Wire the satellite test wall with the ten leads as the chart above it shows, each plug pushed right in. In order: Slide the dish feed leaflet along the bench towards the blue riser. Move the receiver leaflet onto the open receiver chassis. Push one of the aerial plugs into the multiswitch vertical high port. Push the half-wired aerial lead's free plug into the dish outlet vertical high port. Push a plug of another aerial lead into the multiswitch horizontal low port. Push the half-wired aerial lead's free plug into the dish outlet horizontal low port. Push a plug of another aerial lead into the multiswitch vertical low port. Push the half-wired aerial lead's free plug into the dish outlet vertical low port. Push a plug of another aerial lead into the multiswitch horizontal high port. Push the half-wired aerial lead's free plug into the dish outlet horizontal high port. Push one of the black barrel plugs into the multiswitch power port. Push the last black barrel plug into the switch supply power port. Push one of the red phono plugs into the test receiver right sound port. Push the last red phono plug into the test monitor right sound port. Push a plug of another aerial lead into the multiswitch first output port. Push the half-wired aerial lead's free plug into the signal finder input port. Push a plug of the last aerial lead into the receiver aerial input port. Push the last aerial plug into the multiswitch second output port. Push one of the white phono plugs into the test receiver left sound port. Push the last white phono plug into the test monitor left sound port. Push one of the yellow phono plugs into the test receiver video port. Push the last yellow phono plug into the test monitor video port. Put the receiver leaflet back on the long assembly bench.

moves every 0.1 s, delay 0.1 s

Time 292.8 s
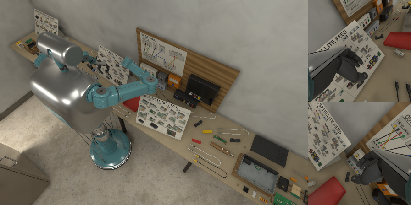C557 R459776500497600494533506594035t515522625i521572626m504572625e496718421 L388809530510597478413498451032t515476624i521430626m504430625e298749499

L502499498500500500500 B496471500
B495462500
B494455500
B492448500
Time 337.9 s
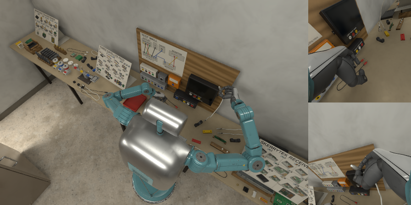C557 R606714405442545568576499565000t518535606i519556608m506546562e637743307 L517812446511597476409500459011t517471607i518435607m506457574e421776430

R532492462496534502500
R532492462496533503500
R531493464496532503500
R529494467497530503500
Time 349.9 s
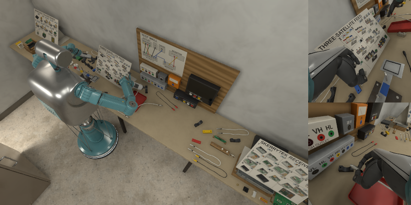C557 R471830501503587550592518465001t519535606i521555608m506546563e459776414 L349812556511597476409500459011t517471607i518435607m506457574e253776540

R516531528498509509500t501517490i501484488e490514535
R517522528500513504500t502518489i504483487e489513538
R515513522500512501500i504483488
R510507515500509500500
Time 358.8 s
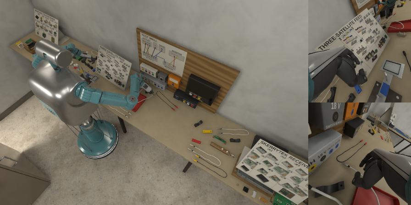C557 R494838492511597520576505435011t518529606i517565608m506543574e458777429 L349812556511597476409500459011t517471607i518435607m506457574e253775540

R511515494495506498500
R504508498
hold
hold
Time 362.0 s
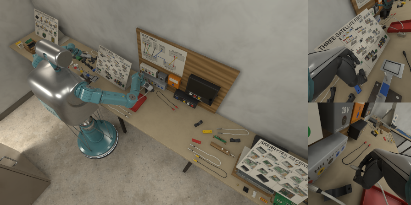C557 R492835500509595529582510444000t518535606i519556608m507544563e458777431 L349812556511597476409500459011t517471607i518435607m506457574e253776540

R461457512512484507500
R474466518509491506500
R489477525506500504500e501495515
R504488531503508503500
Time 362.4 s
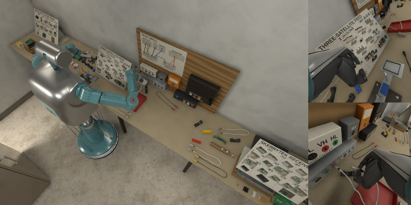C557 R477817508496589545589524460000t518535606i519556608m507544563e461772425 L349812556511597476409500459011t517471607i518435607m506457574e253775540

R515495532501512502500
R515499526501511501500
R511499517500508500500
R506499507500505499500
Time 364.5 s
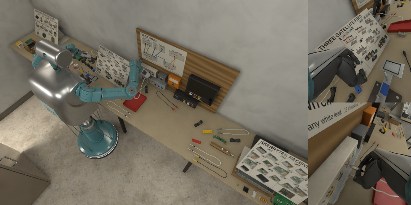C557 R486816525503589546579526445000t518535606i519556608m507544563e457772445 L349812556511597476409500459011t517471607i518435607m506457574e253775540

R502500503
R503500504
R503500504
R503500505
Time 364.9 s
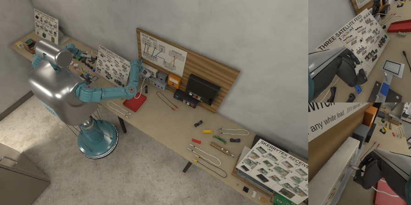C557 R488816526503589546579526444000t518535606i519556608m507544563e456772446 L349812556511597476409500459011t517471607i518435607m506457574e253775540

R502500505501501499500
R502499505
R502499505501501499500
hold
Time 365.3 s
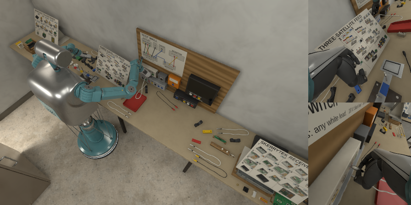C557 R488816527504589546579526444000t517536606i519556608m507544563e456772447 L349811555511597476409500459011t517471607i518435607m506457574e253775540

hold
hold
R501499503
hold
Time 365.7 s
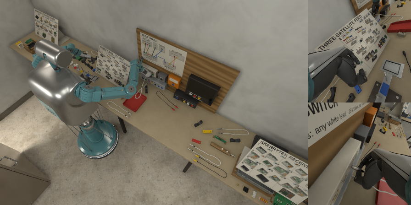C557 R488816527505588547578525443000t516536606i519556608m507544563e455772448 L349811555511597476409500459011t517471607i518435607m506457574e253775540

hold
R502498504
R502497505
R503496507
R503497508
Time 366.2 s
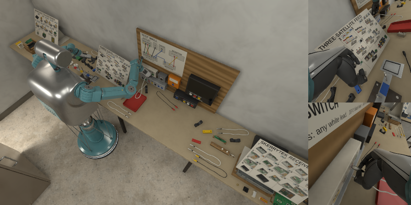C557 R488816528505589546578525443000t516536605i519556608m507544563e455772448 L349811555511597476409500459011t517471607i518435607m506457574e253775540

R503497508501500500500
hold
R502497507
R501498506500500500500
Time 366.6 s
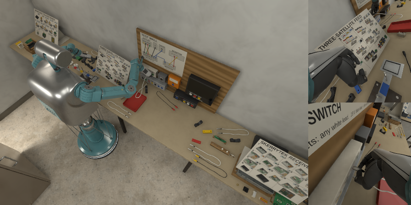C557 R489815529505588547578526443000t515536605i518556608m507544563e455772449 L349811555511597476409500459011t517471607i518435607m506457574e253775540

hold
R501499504
hold
hold
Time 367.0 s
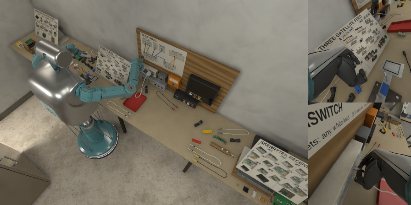C557 R489815529505588546578526443000t515536605i518556608m507544563e455771450 L349811555511597476409500459011t517471607i518435607m506457574e253775540

R500499504
hold
hold
R501499504
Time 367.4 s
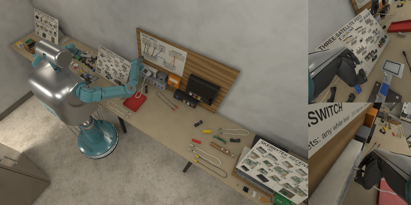C557 R489815529505588546578526443000t515536605i518556608m507544563e455771450 L349811555511597476409500459011t517471607i518435607m506457574e253775540

R501499505t506517490i504483488m500501500
R502499506
R503498506
hold
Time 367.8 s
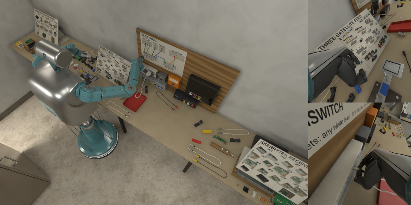C557 R489816529505589546578526443000t516536605i518556608m507545563e455771450 L349811555511597476409500459011t517471607i518435607m506457574e253775540

R502498505
R501498503
R500498501t505513493i503486491
R500499499t502505498i501495498
R499499498t499500500i500501500
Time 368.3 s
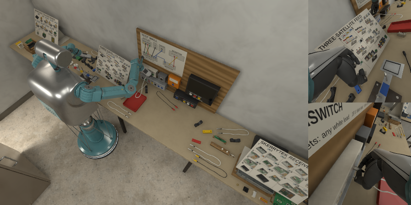C557 R489816529505588547578526443000t516536606i519556608m507545563e455772449 L349812556511597476409500459011t517471607i518435607m506457574e253775540

R499499498t499499500
R499499498t499498500i500502499
R498496495t500497500i500502499
R497492491t500494500i499507500m500499502e507496490
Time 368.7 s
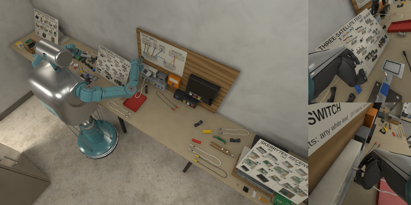C557 R489815528505588547578526443002t516534606i518558609m507545563e455772448 L349812556511597476409500459011t517471607i518435607m506457574e253775540

R493488484500498500500t501495500i499507500m500499505
R487486476500496500500m500499506
R481486467500493500500m500500506
R476487462500489500500m500500506
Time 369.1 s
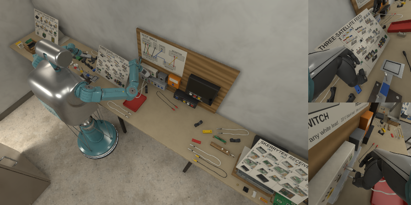C557 R486810521504588547580525445011t516529606i518565608m507544567e459771441 L349812556511597476409500459011t517471607i518435607m506457574e253776540

R474490463499484500500m500499505
R474494469498480500500e508490459
R474498481497474499500e506488467
R475501491496468498500e504489474
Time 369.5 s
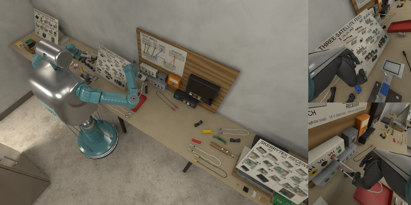C557 R473806505493589545592524468011t517529606i517566608m507543573e464768419 L349812556511597476409500459011t517471607i518435607m506457574e253776540

R476503496496465497500e502490478
R476504497497464496500
R476503498498464496500t501500501
R476503499499464495500
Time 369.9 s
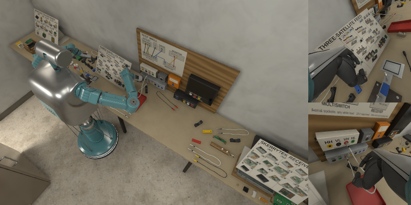C557 R463807503479592535598518511011t517529606i517566608m507543574e464765412 L349812556511597476409500459011t517471607i518435607m506457574e253775540

R476503500500464495500
R475504499500464495500
R475503499501464495500
R476503499501464495500
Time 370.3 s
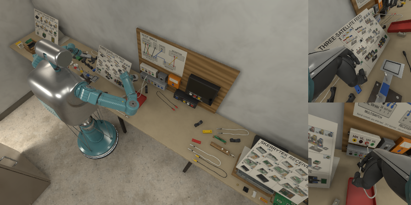C557 R452809502472594520580511559011t518529607i517566608m507543574e464762406 L349812556511597476409500459011t517471607i518435607m506457574e253776540

R476504499502464496500
R476504500503465496500
R476503500503466496500
R478502499503469497500
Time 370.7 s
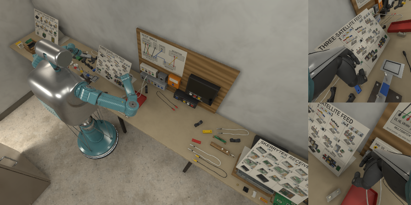C557 R442810501472596507539505592011t518529607i517566608m507543574e464761404 L349812556511597476409500459011t517471607i518435607m506457574e253776540

R484502500503477498500
R489502500502485499500
R494501499501492500500e501497503
hold
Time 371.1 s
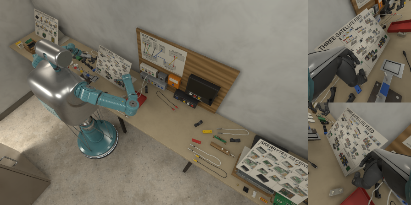C557 R434811501474596501503500600011t518529607i517566608m507543574e465761406 L349812556511597476409500459011t517471607i518435607m506457574e253775540

hold
hold
hold
hold
B500508500
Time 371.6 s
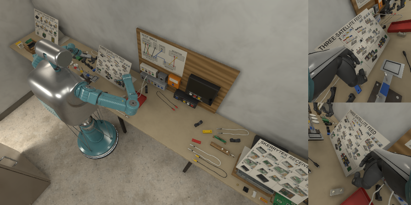C557 R434811500473596501502500600011t518529607i517566608m507543574e465760406 L349812556511597476409500459011t517471607i518435607m506457574e253775540

B500522500
B499537500
B499548500
B499554500
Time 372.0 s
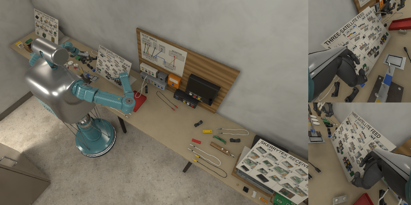C557 R424811507473596501502500600011t518529607i517566608m507543574e457760410 L340812562510597476409500459011t517471607i518435607m506457574e245776544

B499556500
B500553500
B500545500
B500533500
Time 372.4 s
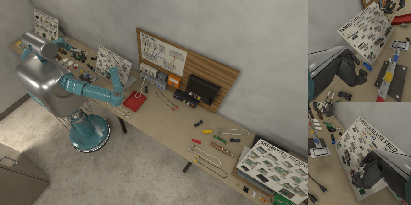C557 R401811522474596500502500600011t518529607i517566608m507543574e433760427 L317812577511597476409500459011t517471607i518435607m506457574e221775560

R502500499500500500500 B499519500
hold
hold
R502501499
